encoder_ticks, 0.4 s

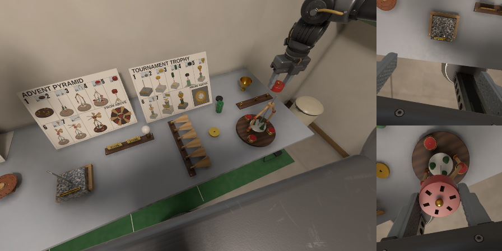R joints 119 59 -127 89 -79 15 125, 501 -522 1064, 0 0 -100, -14 -99 0, 51. L joints -27 139 33 102 -74 40 134, 471 423 1249, 0 0 -100, 0 -100 0, 110. Torso joints 806. Base. Head -17 54. Camera 120 -21 1491, 56 -17 -81, -30 -96 0
3407,2714,604,3059,1148,2218,3472,51,1739,3635,2421,3205,1204,2507,3567,110,806,0,0,2048,1853,2668

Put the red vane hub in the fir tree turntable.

3412,2747,611,3119,1143,2195,3501,41,1740,3634,2421,3207,1204,2507,3568,110,806,0,0,2048,1853,2668
